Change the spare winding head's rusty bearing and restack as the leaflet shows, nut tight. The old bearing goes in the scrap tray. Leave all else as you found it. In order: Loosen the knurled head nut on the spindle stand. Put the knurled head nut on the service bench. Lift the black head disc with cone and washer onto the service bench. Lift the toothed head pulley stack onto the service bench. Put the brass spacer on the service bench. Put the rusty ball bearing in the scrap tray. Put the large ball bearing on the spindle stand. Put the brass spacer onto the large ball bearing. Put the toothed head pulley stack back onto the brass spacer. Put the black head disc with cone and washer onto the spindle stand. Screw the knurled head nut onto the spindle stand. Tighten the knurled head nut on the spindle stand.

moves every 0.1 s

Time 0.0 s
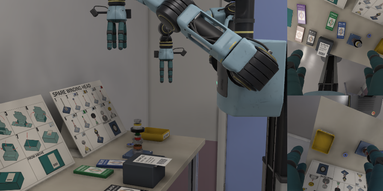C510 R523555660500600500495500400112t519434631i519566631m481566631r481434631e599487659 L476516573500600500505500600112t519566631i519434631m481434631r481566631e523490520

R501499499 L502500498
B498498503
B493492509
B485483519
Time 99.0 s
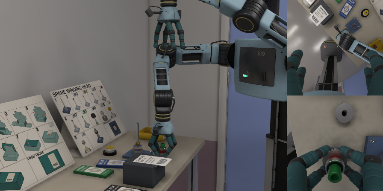C510 R517621600500600500407500537014t520485630i519515630m481515630r481485630e525530666 L521516586500600500457500590112t519566631i519434631m481434631r481566631e588491563

R486445507i500490496m500490496r500511496e501474515
R480440510t499507497i500488495m500488495r500513495e503471520
R474440513t499508497i500486494m500486494r500514494
R470441515r500515494
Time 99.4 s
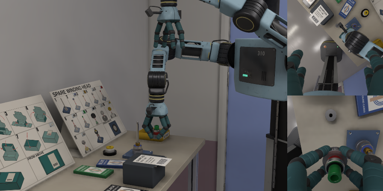C510 R510602603500600499407500537013t520485629i519514630m481515630r481485630e525521673 L521516586500600500457500590112t519566631i519434631m481434631r481566631e588490562

R465445518t499508497
R460451521
R460463521
R466479518
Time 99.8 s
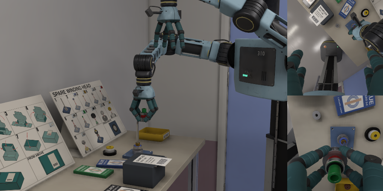C510 R497588610500600499407500537013t520485629i519514630m481515629r481485630e527517679 L521516586500600500457500590112t519566631i519434631m481434631r481566631e588490562

R476492513
R487499507
hold
hold
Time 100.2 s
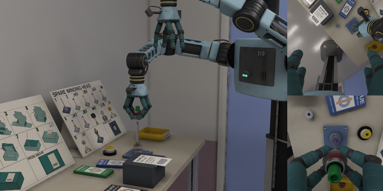C510 R492587613500600500407500537013t520485629i519514630m481515629r481485630e527517679 L521516586500600500457500590112t519566631i519434631m481434631r481566631e588490562

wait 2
R501500500
R501502500
R501507500
R501511499
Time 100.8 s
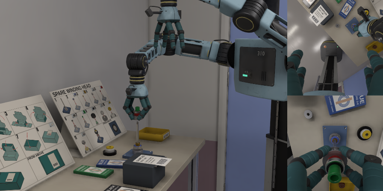C510 R492588613500600500407500537013t520485629i519514630m481515629r481485630e527517679 L521516586500600500457500590112t519566631i519434631m481434631r481566631e588490562

R501516499
R502521500
R502525500
R502527500
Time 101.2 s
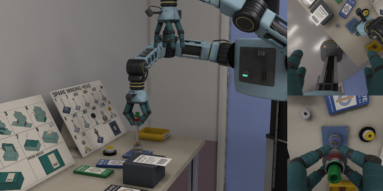C510 R492594613500600500407500537013t520485629i519514630m481515629r481485630e526520678 L521515586500600500457500590112t519566631i519434631m481434631r481566631e588490562

R501531500e497512492
R501533500e498511493
R502533500
R502530500
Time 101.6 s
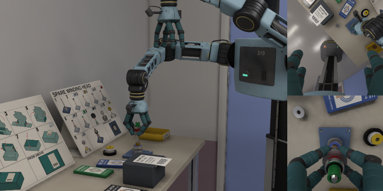C510 R492604613500600500407500537013t520485629i519514629m481515629r481485630e526524676 L521515586500600500457500590112t519566631i519434631m481434631r481566631e588490562

R501524500
R501517500
hold
hold
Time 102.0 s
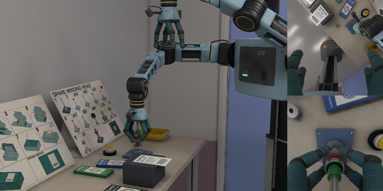C510 R492612613500600500407500537013t520485629i519514629m481515629r481485630e525527675 L521516586500600500457500590112t519566631i519434631m481434631r481566631e588490562

Ri501487494m501487495r501515494
Ri501487494m501487495r501515494
Ri501487494m501487495r501515493
Ri501487495m501487495r501515494
R502500500t499504499i501493498m501493498r501508497
Rt500499500i500499500m500499500r500500501
Rt500498500i500502500m500502500r500498500
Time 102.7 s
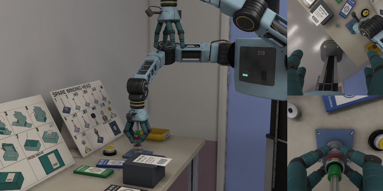C510 R492612613500600500407500537014t520484630i519515630m481515630r481485630e525527675 L521516586500600500457500590112t519566631i519434631m481434631r481566631e588490562

Rt500496500i500504500m500504500r500496500
R501493499t500489500i500512500m500512500r500488499
R501482499t499473500i500527500m500527500r500473499
R499466500t499476501i500529500m500525501r500473500
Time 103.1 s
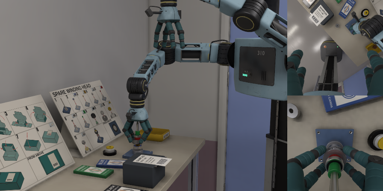C510 R492611612500600500407500537037t519473630i519526630m481526630r481474630e525526675 L521516586500600500457500590112t519566631i519434631m481434631r481566631e588490562

R496450502t499484501i500519501m500518501r500482501
R486441504i500508500
R475439506i500501500r500499500
R464453509
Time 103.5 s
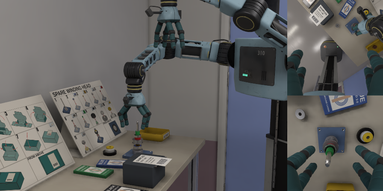C510 R488594614500600500407500537071t519456631i519544631m481543631r481456631e526520678 L521515586500600500457500590112t519566631i519434631m481434631r481566631e588490562

R456476511
R454505511
R458532510
R464552509
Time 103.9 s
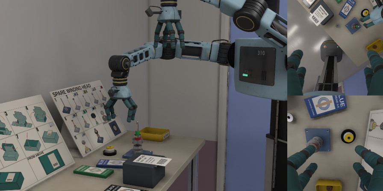C510 R475590617501600500407501537071t519456631i519544631m481543631r481457631e525522672 L521516586500600500457500590112t519566631i519434631m481434631r481566631e588490562

R471563508
R478561506
R484552505
R489536503
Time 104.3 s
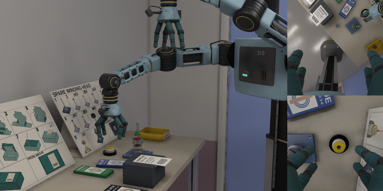C510 R464610619501600500407501537071t519457631i519544631m481543631r481457631e525535661 L521516586500600500457500590112t519566631i519434631m481434631r481566631e588490562

R495521502
hold
hold
hold
